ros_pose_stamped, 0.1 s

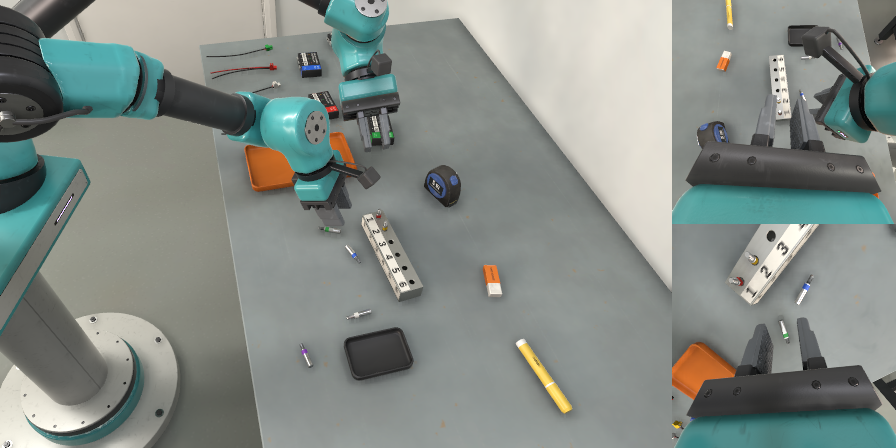R 734 76 72, 37 -6 -93, -20 -98 -1, 32. L 790 141 187, 28 -78 -56, -96 -24 -15, 20. Camera 779 -514 759, -5 63 -77, 99 12 4
right_pose: {position: {x: 0.7344, y: 0.0765, z: 0.0723}, orientation: {x: 0.977, y: -0.101, z: 0.189, w: 0.012}}
right_gripper: {position: 0.0319}
left_pose: {position: {x: 0.7903, y: 0.1406, z: 0.1866}, orientation: {x: 0.675, y: -0.571, z: 0.405, w: 0.234}}
left_gripper: {position: 0.0199}

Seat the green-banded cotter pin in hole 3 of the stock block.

right_pose: {position: {x: 0.7385, y: 0.0798, z: 0.0575}, orientation: {x: 0.976, y: -0.101, z: 0.191, w: 0.012}}
left_pose: {position: {x: 0.7837, y: 0.1535, z: 0.2004}, orientation: {x: 0.613, y: -0.595, z: 0.453, w: 0.253}}
